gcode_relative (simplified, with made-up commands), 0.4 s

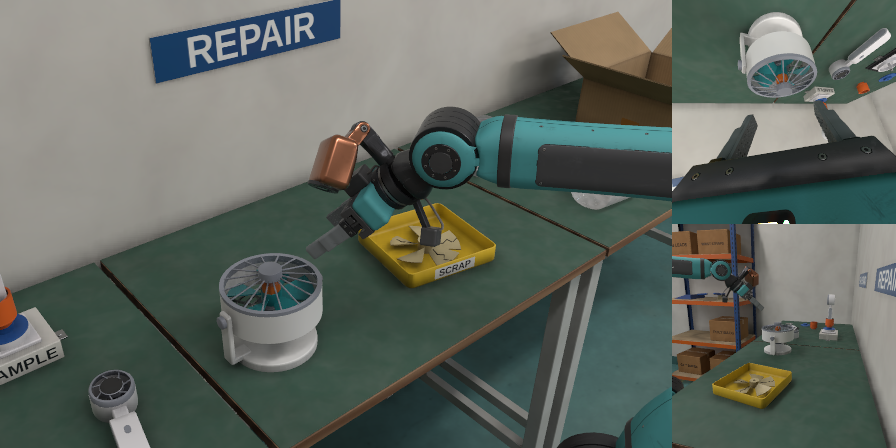R 405 273 1028, 56 45 -70, -62 78 0, 80. Camera -307 732 1559, 71 -47 -52, -56 -83 0

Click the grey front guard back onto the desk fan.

M2
